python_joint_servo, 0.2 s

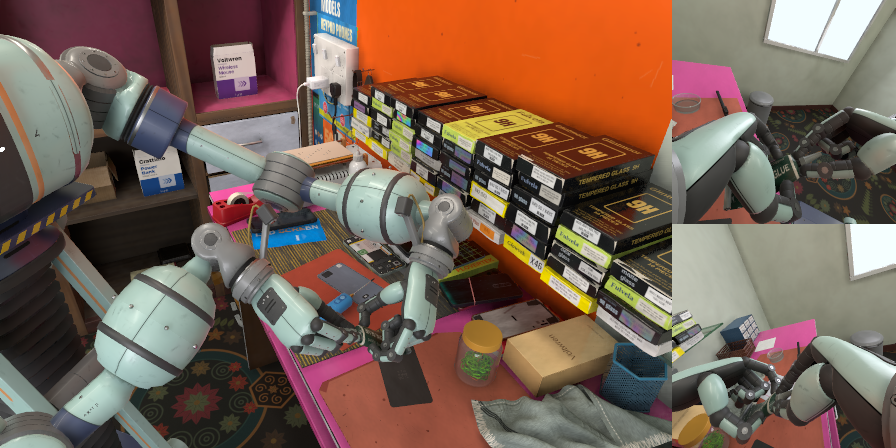R joints 35 -2 -64 104 151 98 -54, 537 104 185, 64 46 -61, 60 -80 2, 0, tips 14 36 124, 17 56 125, 6 45 63, -11 43 56. L joints 53 23 -36 60 95 -95 -13, 554 118 161, -68 -34 -65, -54 83 13, 18, tips 17 -24 107, 17 -68 108, 6 -45 63, -10 -43 55. Torso joints 417. Camera 687 -360 671, -29 79 -53, 94 34 0
right.servo_j([0.607, -0.043, -1.112, 1.809, 2.639, 1.714, -0.934])
right.gripper.move(0.000)
right.move_thumb(0.014, 0.036, 0.124)
right.move_index(0.017, 0.056, 0.125)
right.move_middle(0.006, 0.045, 0.063)
right.move_ring(-0.011, 0.043, 0.056)
left.servo_j([0.931, 0.398, -0.631, 1.045, 1.663, -1.658, -0.233])
left.gripper.move(0.018)
left.move_thumb(0.017, -0.024, 0.107)
left.move_index(0.017, -0.068, 0.108)
left.move_middle(0.006, -0.045, 0.063)
left.move_ring(-0.010, -0.043, 0.055)
torso.move(0.417)

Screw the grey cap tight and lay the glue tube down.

right.servo_j([0.644, -0.074, -1.096, 1.784, 2.735, 1.815, -0.790])
right.move_thumb(0.019, 0.052, 0.118)
right.move_index(0.019, 0.039, 0.118)
right.move_middle(0.006, 0.046, 0.063)
right.move_ring(-0.010, 0.043, 0.057)
left.servo_j([0.930, 0.398, -0.630, 1.046, 1.664, -1.657, -0.234])
left.gripper.move(0.003)
left.move_thumb(0.017, -0.030, 0.105)
left.move_index(0.018, -0.061, 0.105)
